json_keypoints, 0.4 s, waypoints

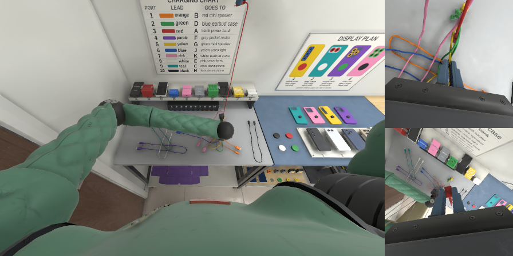R 748 -296 1420, 13 10 -99, 58 -81 0, 15. L 556 -261 844, 46 -18 -87, -37 -93 0, 5. Base. Head -9 54. Camera 136 -18 1548, 57 -9 -82, -16 -99 0
{"right": {"points": [732.0, -307.4, 1538.3, 737.8, -281.5, 1420.0, 758.2, -310.0, 1420.0]}, "left": {"points": [500.5, -238.9, 948.2, 550.9, -272.5, 843.8, 560.3, -248.9, 843.8]}, "base": [0.0, 0.0, 0.000], "head": [-0.164, 0.948]}

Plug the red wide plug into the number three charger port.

{"right": {"points": [748.3, -310.1, 1568.5, 758.5, -290.5, 1450.1, 770.2, -306.8, 1450.1]}, "left": {"points": [500.7, -239.4, 947.6, 551.1, -272.9, 843.2, 560.4, -249.6, 843.2]}}
